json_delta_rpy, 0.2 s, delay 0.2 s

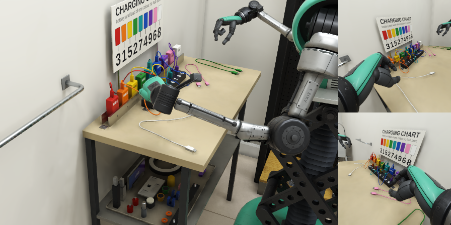R 461 -303 163, 6 62 -78, 79 45 42, 12, tips 15 28 124, 15 66 126, 7 43 74, -10 40 66, -21 39 60. L 456 304 163, 7 -62 -78, -79 45 -42, 8, tips 15 -31 125, 15 -64 125, 6 -44 74, -10 -40 66, -21 -39 60. Base. Camera 13 1311 744, 33 -80 -50, -91 -40 4

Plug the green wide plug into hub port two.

{"right": {"position": {"x": -5.2, "y": 4.0, "z": -4.7}, "rotation": {"roll": -1.6, "pitch": 5.7, "yaw": -2.9}, "grip": 0.15}}
